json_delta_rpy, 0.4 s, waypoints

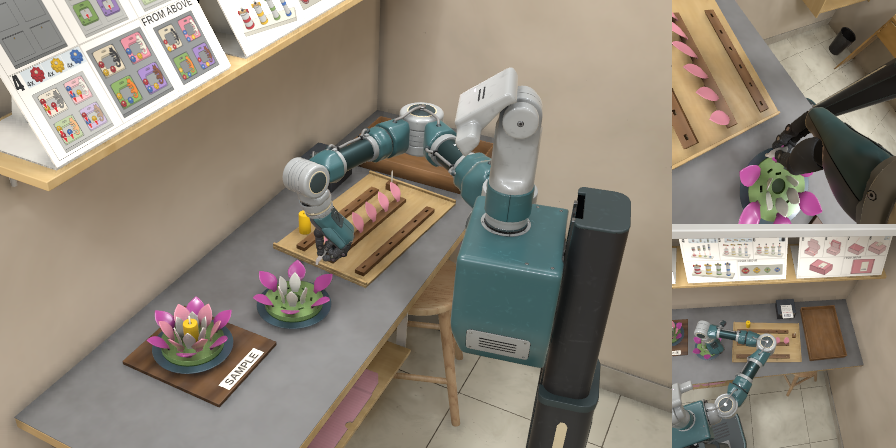R 436 -210 114, 37 -8 -92, -91 -24 -35, 0, tips 15 40 124, 25 50 125, 5 52 125, -10 43 56, -22 42 51. Base. Camera -10 1113 1125, 25 -79 -56, -95 -30 0

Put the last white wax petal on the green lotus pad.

{"arm": {"position": {"x": 11.2, "y": 26.8, "z": 0.0}, "rotation": {"roll": -1.1, "pitch": -1.0, "yaw": 17.5}, "thumb": {"thumb_x": 2.9, "thumb_y": 19.0, "thumb_z": -7.0}, "index": {"index_x": -4.0, "index_y": -10.6, "index_z": -4.7}, "middle": {"middle_x": 0.0, "middle_y": -10.0, "middle_z": -5.0}, "ring": {"ring_x": -0.1, "ring_y": 0.3, "ring_z": -0.1}, "little": {"little_x": 0.4, "little_y": 0.0, "little_z": -0.1}}, "base": {"forward": -0.1, "left": -0.1, "turn_left": 0.0}}
